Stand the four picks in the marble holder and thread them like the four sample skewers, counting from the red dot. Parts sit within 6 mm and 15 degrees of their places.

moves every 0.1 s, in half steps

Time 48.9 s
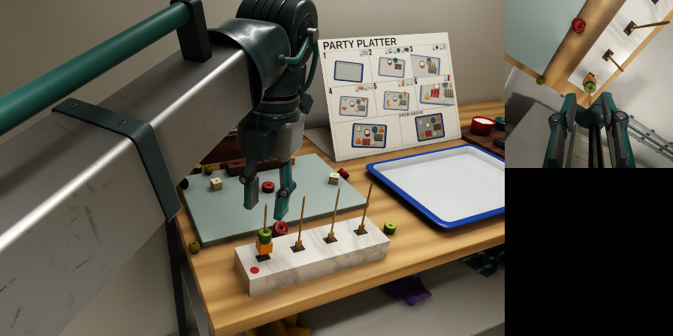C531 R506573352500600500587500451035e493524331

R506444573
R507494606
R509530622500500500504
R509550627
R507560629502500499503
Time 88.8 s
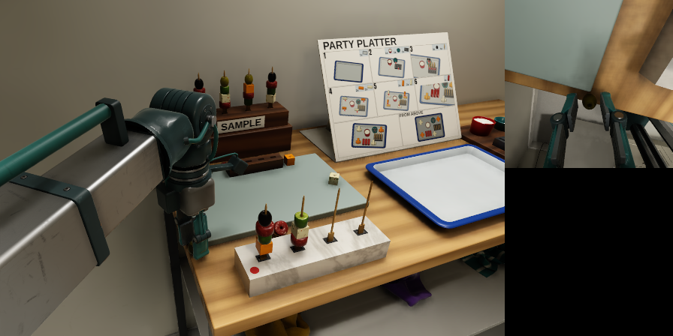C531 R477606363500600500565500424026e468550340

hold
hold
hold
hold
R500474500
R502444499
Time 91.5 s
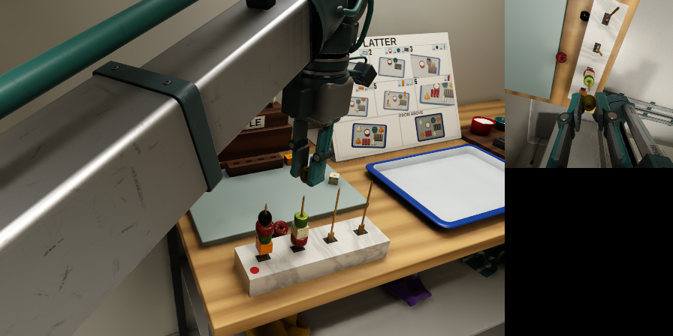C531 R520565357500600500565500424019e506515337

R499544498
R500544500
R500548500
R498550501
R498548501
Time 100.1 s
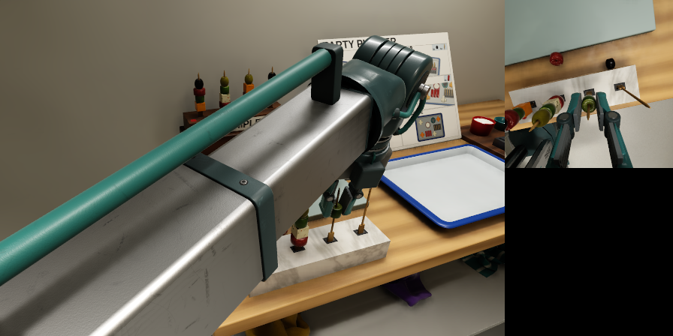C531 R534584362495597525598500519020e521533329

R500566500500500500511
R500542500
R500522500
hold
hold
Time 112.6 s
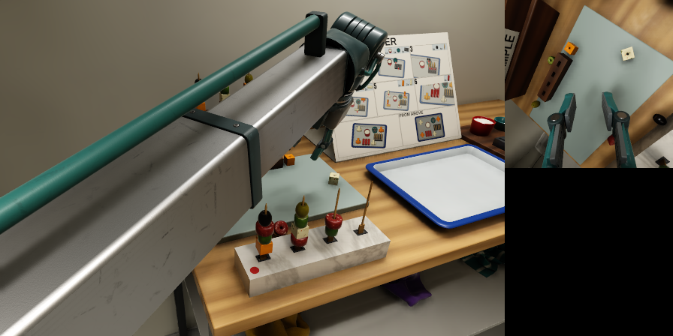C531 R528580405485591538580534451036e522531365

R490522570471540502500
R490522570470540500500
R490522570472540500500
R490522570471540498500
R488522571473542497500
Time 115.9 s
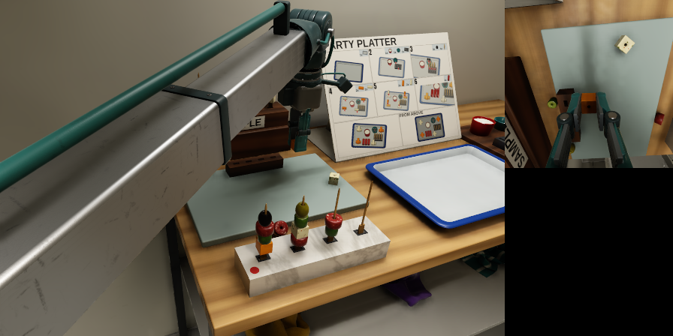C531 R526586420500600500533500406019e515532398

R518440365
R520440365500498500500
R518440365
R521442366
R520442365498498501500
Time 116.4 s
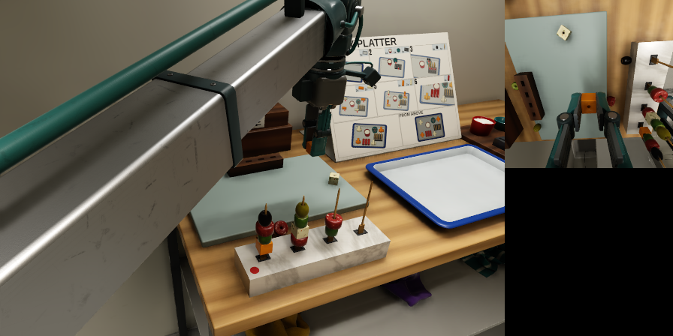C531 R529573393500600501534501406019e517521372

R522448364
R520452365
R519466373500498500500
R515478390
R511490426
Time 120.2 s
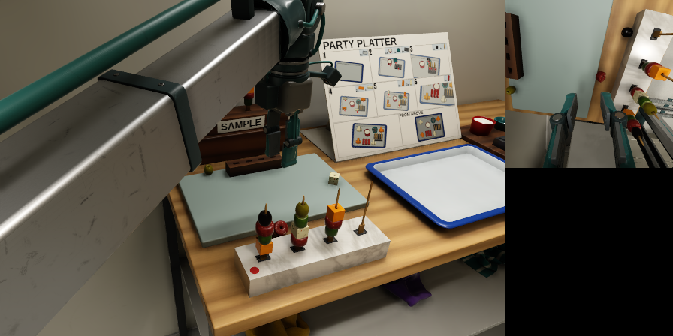C531 R511574386500600500557500418032e500522364

R404544598500478500500
R404544598500478500500
R402544598500480500500
R404544598500480500500
R404542598503480501500
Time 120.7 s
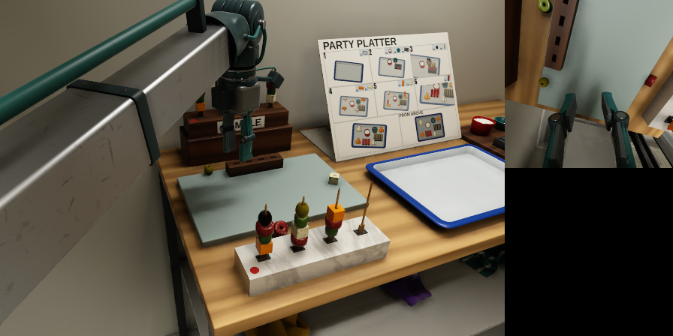C531 R492583405500600499569499427035e483529383

R406546592503478501500
R423554575501480502500
R445558554500484500500
R471546530
R486528514
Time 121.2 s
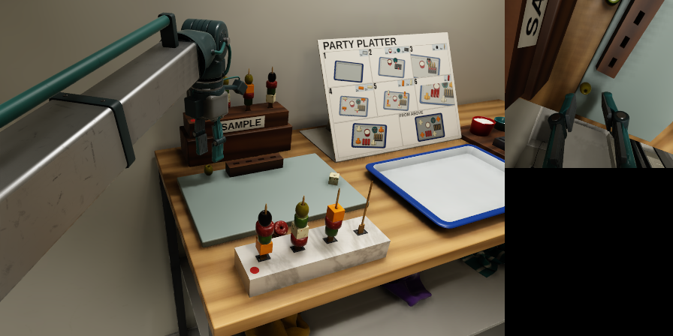C531 R478592419500600500577500436035e471538396

hold
hold
hold
hold
R500518500
R500536500
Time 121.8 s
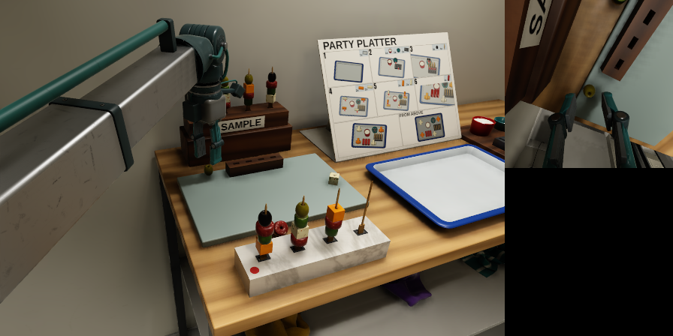C531 R477594420500600500577500437035e471540396

R500548500
R500546500500500500479
R500534500
hold
R500510500
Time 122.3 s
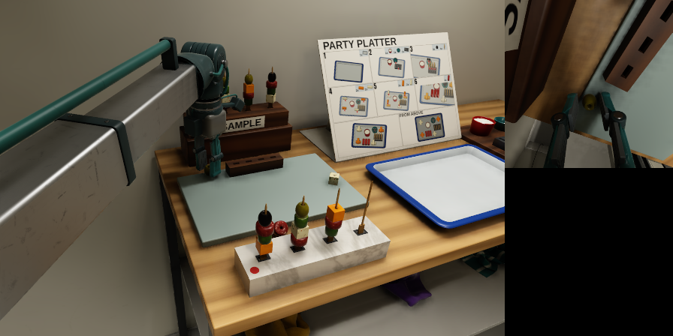C531 R477602420500600500577500437025e471547396

hold
hold
hold
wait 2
R501472497
R506442493
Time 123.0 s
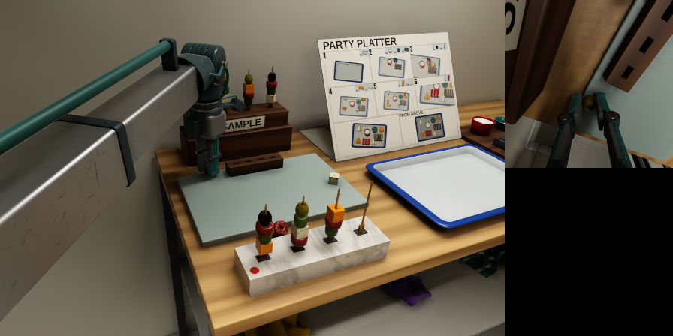C531 R477602420500600500577500437019e471547396

R526418473
R550412450
R572424429
R584434416
R590444409
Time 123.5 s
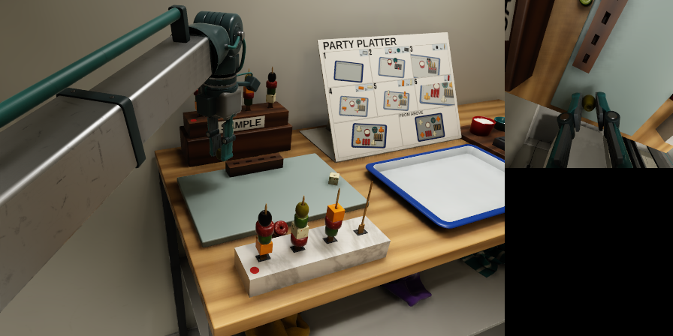C531 R485588412500600500577500437019e479533387

R593448406
R593448406
R593448406
R593448406
R593450406
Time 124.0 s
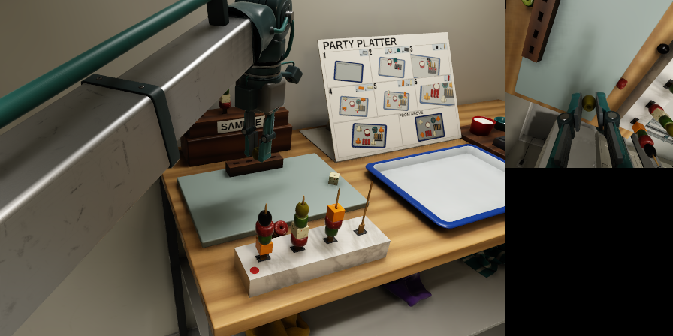C531 R503577393500600500577500437019e495524369

R593450406
R595450405
R594454403
R594460403
R586472410
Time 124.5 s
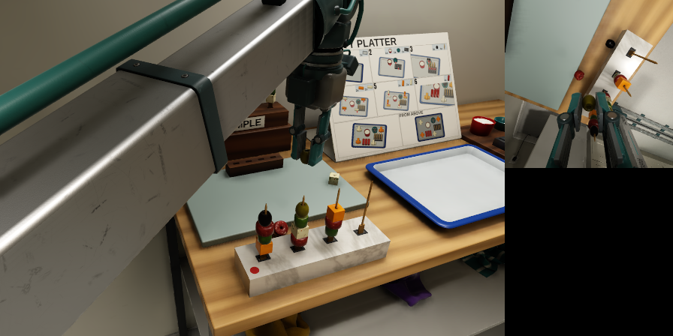C531 R522567374500600500577500437019e511515352

R575482425
R550492450
R526496473
hold
hold
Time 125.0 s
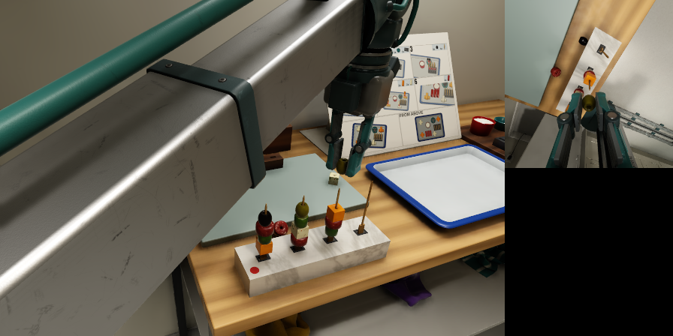C531 R534564362500600500577500437019e519514343

hold
R500520500
R500538500
R500546500
R500544500
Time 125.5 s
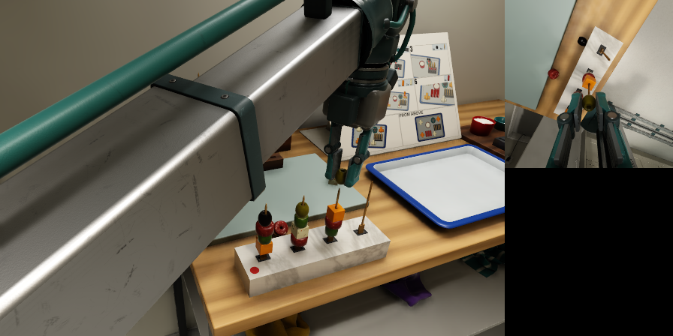C531 R534569362500600500577500437019e519517343

R500546500
R500550500
R500550500
R500544500500500500511
R500530500
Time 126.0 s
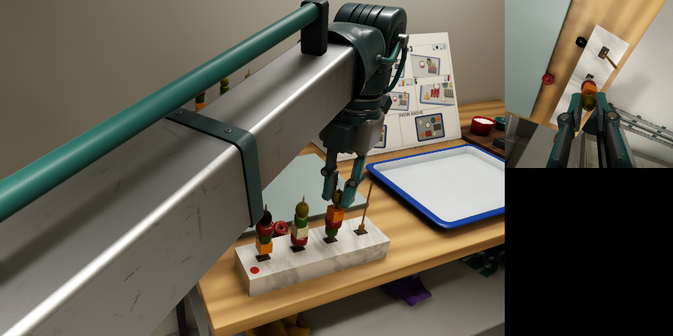C531 R534579362500600500577500437019e519526343

hold
hold
hold
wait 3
R500468500500498500500
R500438504500496500500
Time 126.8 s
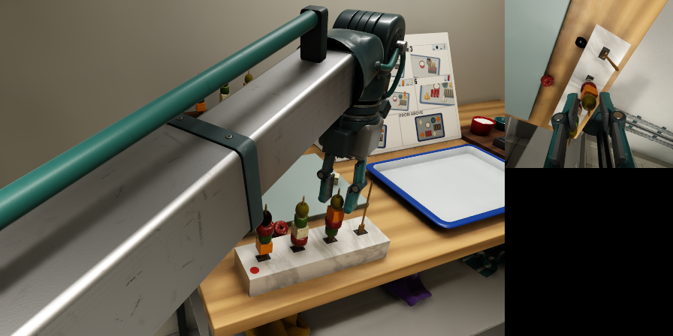C531 R534579362500600500578500437030e519527343

R506422528500490500500
R512432555500484500503
R520474589500480500500
R525516612500478500503
R529546624500478500500
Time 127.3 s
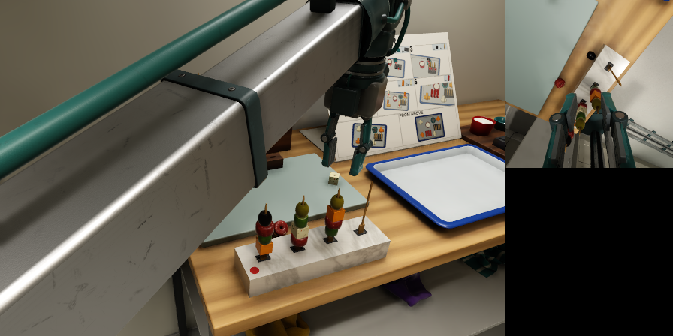C531 R536569373500600500584500445033e522518354

R529560630500478500500
R530564632500478500500
R530564632500478500503
R530566632500478500500
R528566626502478499500
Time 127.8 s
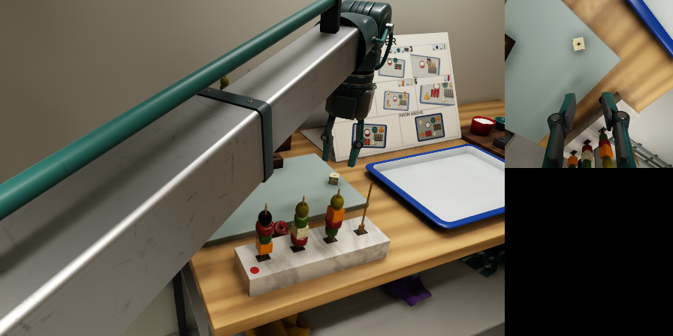C531 R543582400500600499591500459036e529528379

R523572602502480499500
R516572573502484499500
R508554540
R503530518500494500500
hold
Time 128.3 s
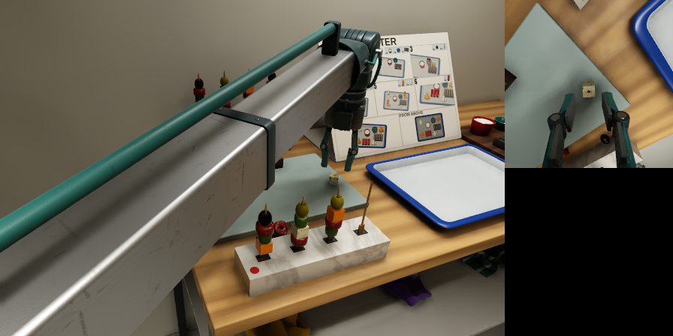C531 R546593414500600500595500468036e533539393

hold
hold
hold
R500518500
R500536500
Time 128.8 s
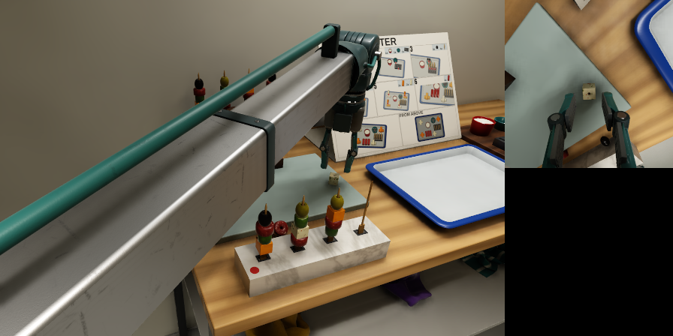C531 R546595414500600500595500469036e533540393

R500548500
R500546500500500500479
R500534500
hold
R500510500
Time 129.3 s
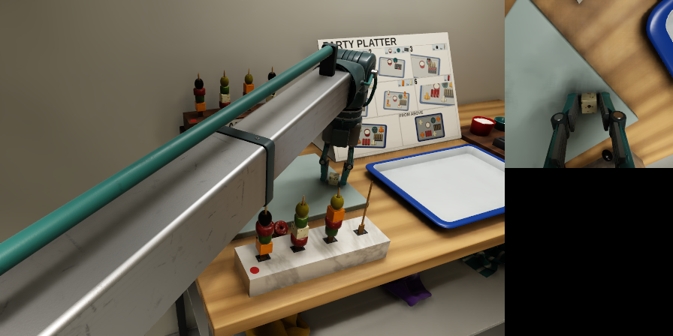C531 R546603414500600500595500469024e533547393

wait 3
R500502500500500500495
hold
hold
R501474497500502500500
R500448496500508500500
R502420482500520500500
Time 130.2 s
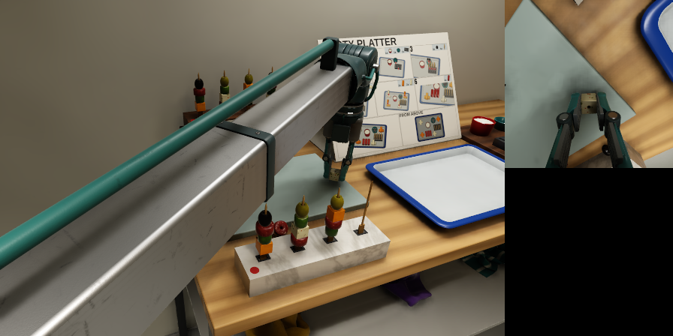C531 R546600414500600500595500468020e533544393

R502412465500532500500
R503416445500540500500
R503426428500546500500
R504432419500546500500
R505436415500546500500
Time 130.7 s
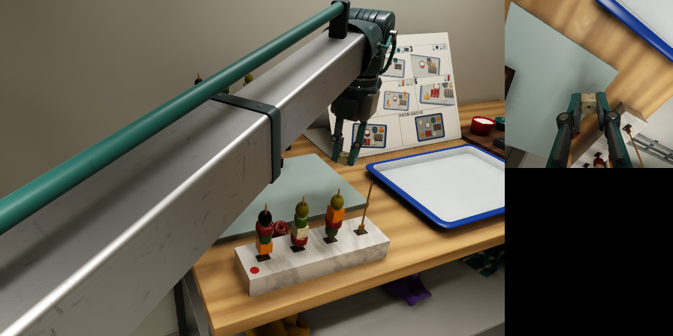C531 R547583402500600500581500442020e533530383

R505436415500546500500
R502436414500546500500
R504436413500548500500
R503438411500546500500
R505446409500546500500
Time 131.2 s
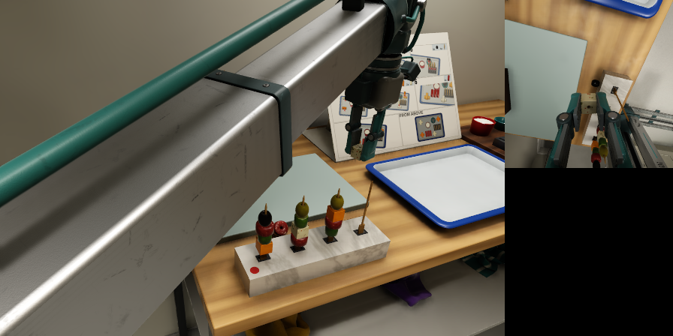C531 R547570384500600500558500419020e533519366

R505454404500546500500
R506468406498542501500
R503480416498534501500
R502490442498522501500
R501496468500512500500
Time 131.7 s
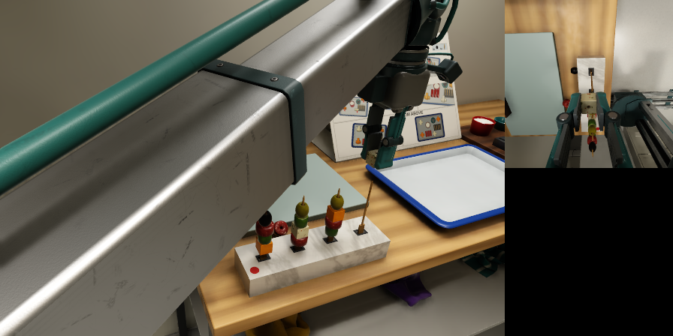C531 R548564368500600500537500407020e533514350

hold
hold
hold
R500522500
R500542500
R500552500
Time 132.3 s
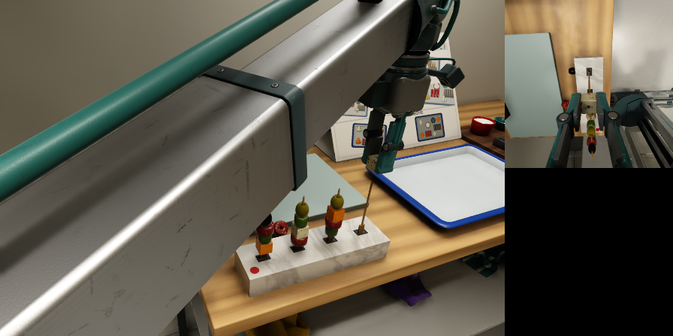C531 R548566367500600500536500407020e532516349

R500550500
R500556500
R500572500
R500590500
R500596500
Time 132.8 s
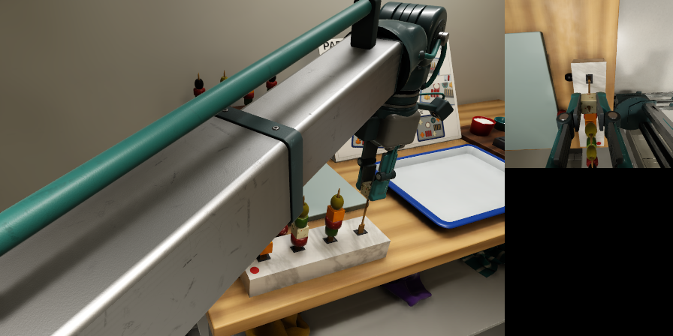C531 R548580367500600500536500407020e532527348

R500586500
R500568500500500500510
R500542500
R500522500
hold
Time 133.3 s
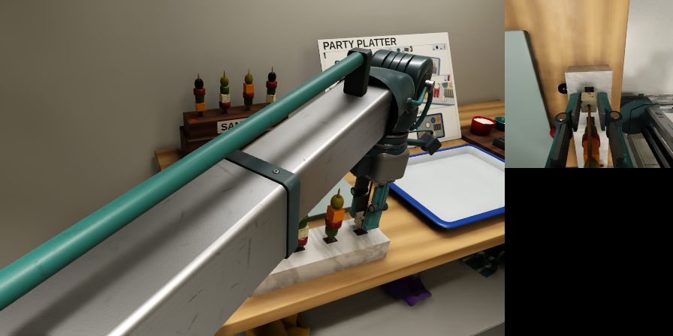C531 R548593367500600500536500407028e532538348

hold
hold
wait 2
R500470500500496500500
R500438500500492500500
R500406500503478501500
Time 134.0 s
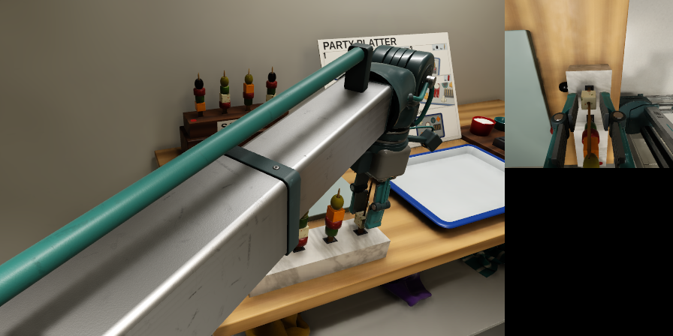C531 R548589367500600500537500407030e532535348

R498390501503464501500
R496382506504454500500
R491388516504450500503
R476424543504448500500
R458468571504448500500
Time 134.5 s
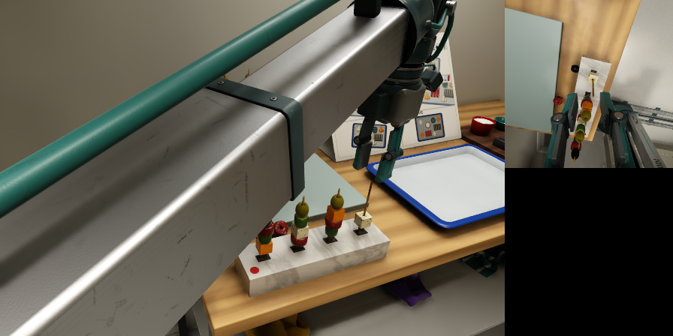C531 R547568370499600503562503422033e532517349

R444508591504448500500
R439530600504448500500
R439540600504448500500
R439542601504448499500
R438544602506450498500
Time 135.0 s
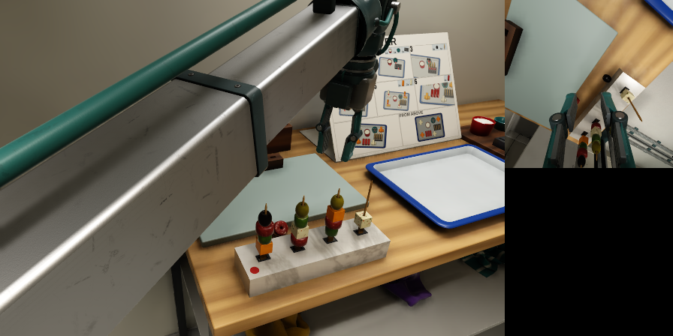C531 R536571387498600505584504446033e523520366

R438542602506450498503
R439542601506448498500
R439544601506448498500
R439542601506448498500
R438542602508448497500
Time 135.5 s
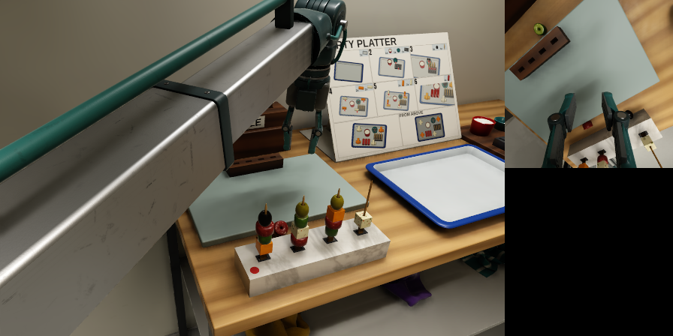C531 R523581409497600507598504483036e513528383

R438542602508448497500
R438544602508450497500
R439542601508450497500
R440544597508450497500
R450554583506454498500
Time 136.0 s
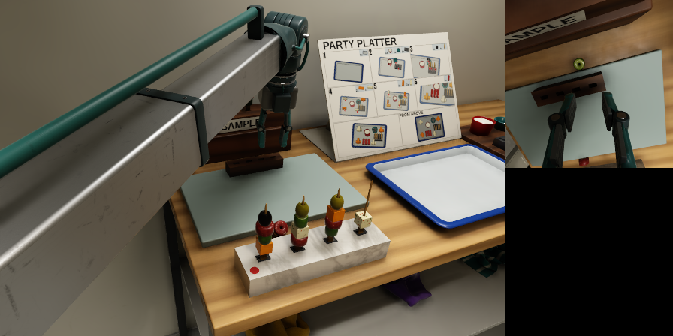C531 R511589430496599511598502518036e503535401

R463560563506462498500
R478546538504474499500
R489528517
R496510506
hold
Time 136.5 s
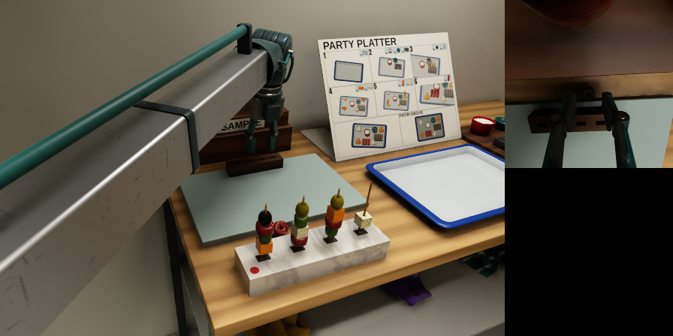C531 R506597438495599512593500536036e500543408

hold
hold
R499516503
R499534503
R498548505
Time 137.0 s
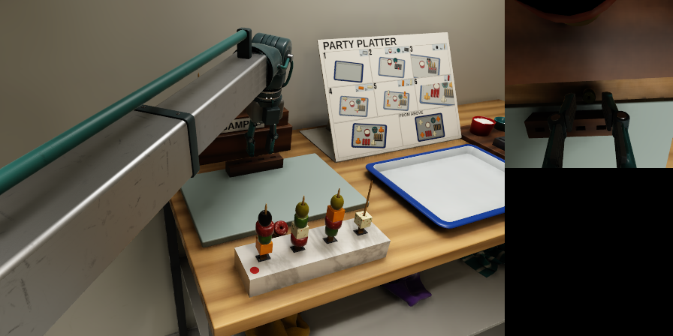C531 R506600438495599512593500536036e500545408

R498548505500500500480
R499534503
R499520503
hold
hold
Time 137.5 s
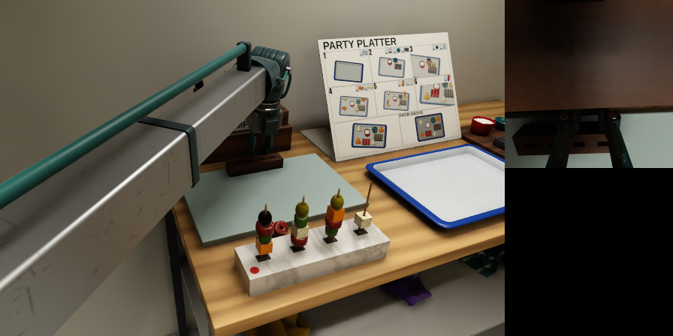C531 R506606439495599512593500536020e500550409

hold
hold
R500502500500500500496
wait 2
R499470503
R502438499
R515412477
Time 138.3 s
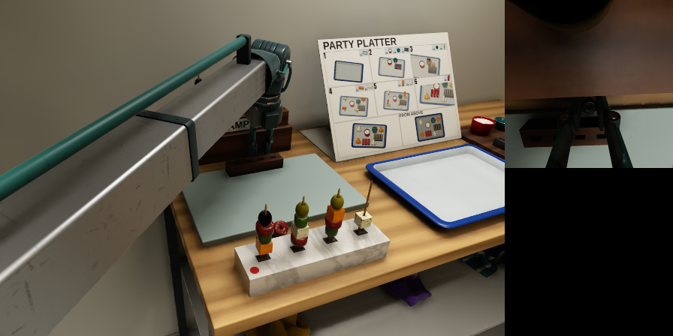C531 R506600439495599512593500536020e499547409

R534406447
R552418417
R562428396
R566438386
R568442383
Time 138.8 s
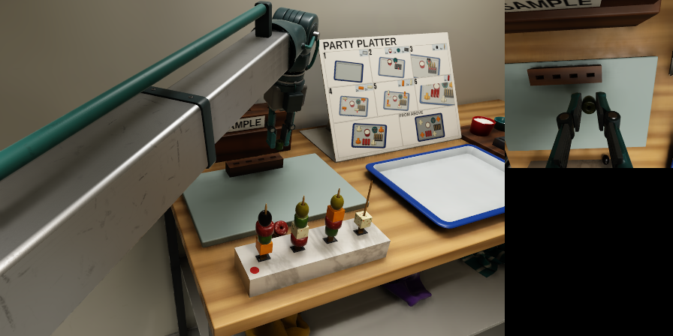C531 R516585421495599513593500536020e507533394

R569444383
R569444383
R569444383
R569444383
R569442383
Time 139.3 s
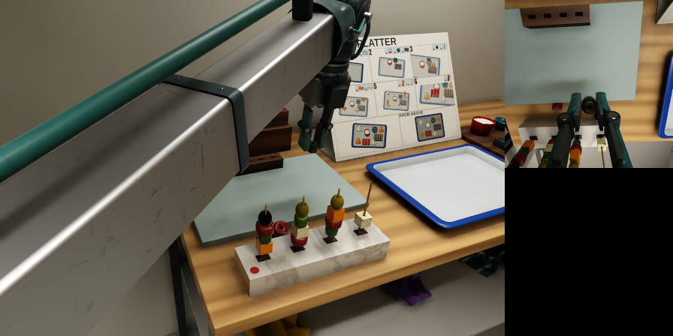C531 R529575400495599513593500536020e519523372

R571444382
R571448382
R569456383
R564468391
R556480404
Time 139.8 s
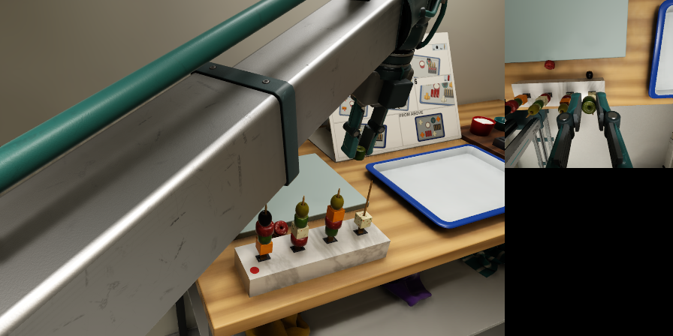C531 R544564374495599513593500536020e530514350

R538490435
hold
hold
hold
hold
R501524502
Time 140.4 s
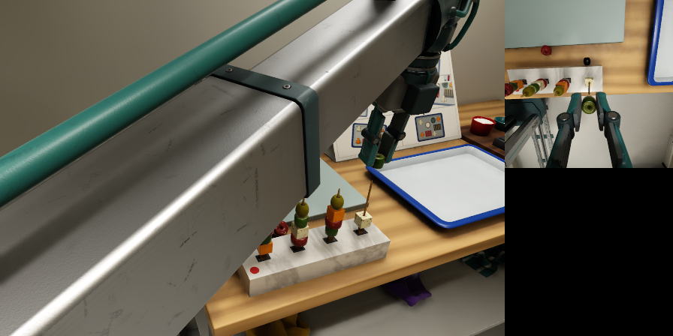C531 R547564368495599512593500536020e534513343

R501546502
R501558502
R500558500
R500568500
R500584500
